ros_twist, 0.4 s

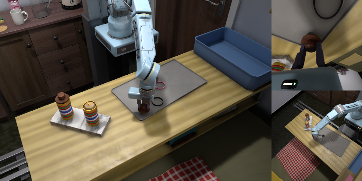R 675 -198 47, 0 0 -100, 67 74 0, 28. Base. Camera 1245 -585 775, -64 37 -68, 51 86 -2

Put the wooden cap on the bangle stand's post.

twist: {linear: {x: -0.046, y: -0.105, z: 0.100}, angular: {x: 0.00, y: 0.00, z: 1.47}}
gripper: {position: 0.018}
cmd_vel: {linear: {x: 0.000, y: 0.000}, angular: {z: 0.000}}
